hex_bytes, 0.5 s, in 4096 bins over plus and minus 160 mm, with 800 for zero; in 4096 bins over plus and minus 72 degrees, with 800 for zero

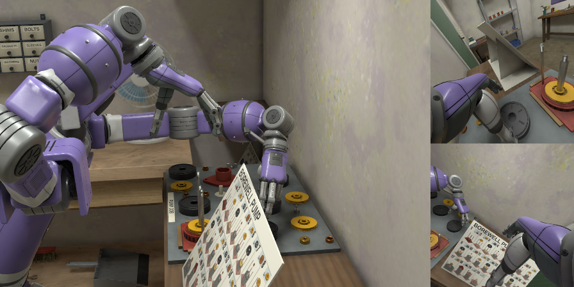R -67 314 988, 0 100 0, 99 0 10, 96, tips 15 -12 123, 21 106 124, 4 106 125, -13 107 122. L 105 604 1255, -20 98 -1, -1 1 100, 96, tips 15 12 123, 24 -106 124, 7 -106 125, -10 -40 66. Base. Camera 707, -1 33 94, 100 3 0

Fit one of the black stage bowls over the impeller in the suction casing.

80080080080080080000080080080080080080080080080080080080071080C96A7EE7E780C000800800800800800800800800800800800800800800800
